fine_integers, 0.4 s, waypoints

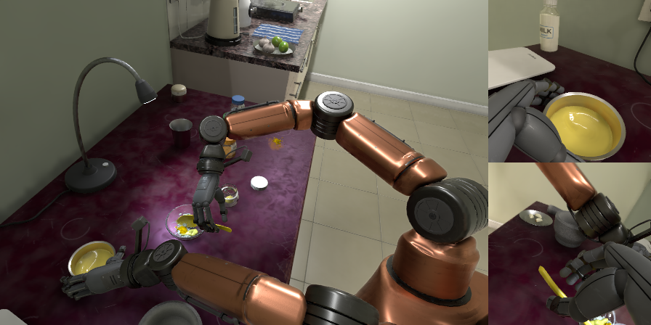R 464 -261 83, -37 38 -85, 56 82 12, 27, tips 12 19 105, 18 59 105, 4 59 105, -11 59 102. L 732 -193 29, 50 -65 -58, -79 -61 1, 81, tips 13 22 97, 18 -101 97, 4 -101 99, -11 -101 95. Camera 480 164 634, -10 -76 -65, -99 7 8
46416,-26124,8284,-7407,-25235,-3704,2657,1231,1948,10456,1784,5861,10518,377,5870,10531,-1076,5868,10201,73189,-19267,2928,22263,-10832,11493,8060,1295,2159,9695,1785,-10051,9718,356,-10072,9898,-1059,-10112,9536

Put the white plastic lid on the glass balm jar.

46414,-26121,8282,-7407,-25234,-3704,2715,1227,1961,10457,1780,5869,10521,379,5885,10534,-1081,5875,10198,72020,-17799,4460,22262,-10831,11494,8060,1291,2132,9708,1812,-10027,9714,358,-10093,9891,-1052,-10116,9529
